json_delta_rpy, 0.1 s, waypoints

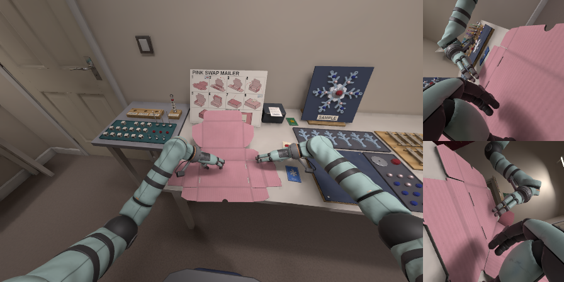R 583 -177 20, 31 41 -86, -26 90 34, 46, tips 7 11 104, 18 69 105, 3 70 105. L 531 44 21, 26 -17 -95, -5 98 -19, 43, tips 13 -12 104, 18 -68 105, 4 -67 106. Base. Camera 177 9 535, 70 8 -71, 10 -99 -2

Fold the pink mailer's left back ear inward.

{"right": {"position": {"x": -6.1, "y": -1.5, "z": -3.6}, "rotation": {"roll": 0.3, "pitch": 0.6, "yaw": -1.4}, "grip": 0.61, "thumb": {"thumb_x": 12.5, "thumb_y": -4.6, "thumb_z": 0.9}, "index": {"index_x": 0.0, "index_y": 0.2, "index_z": 0.0}, "middle": {"middle_x": 0.0, "middle_y": 1.7, "middle_z": 0.2}}, "left": {"position": {"x": 1.1, "y": 0.6, "z": -7.0}, "rotation": {"roll": -0.4, "pitch": 0.2, "yaw": 0.1}, "grip": 0.59, "thumb": {"thumb_x": 5.7, "thumb_y": 4.7, "thumb_z": 1.0}, "index": {"index_x": 0.7, "index_y": -0.2, "index_z": 0.7}, "middle": {"middle_x": 0.0, "middle_y": 0.8, "middle_z": 0.0}}, "base": {"forward": 0.1, "left": 0.0, "turn_left": 0.0}}
